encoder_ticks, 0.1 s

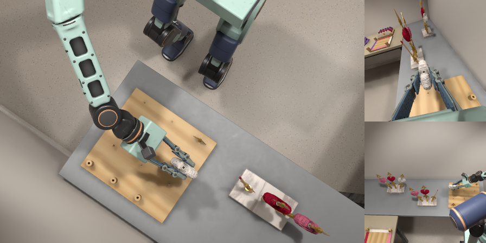R joints 36 61 54 108 15 29 75, 498 255 959, -1 79 -61, 100 1 0, 28. Torso joints 411. Base. Camera 516 261 2158, -10 -6 -99, -57 82 0
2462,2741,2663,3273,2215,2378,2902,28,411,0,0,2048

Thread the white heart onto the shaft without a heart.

2543,2741,2733,3361,2248,2362,2866,23,411,0,0,2048
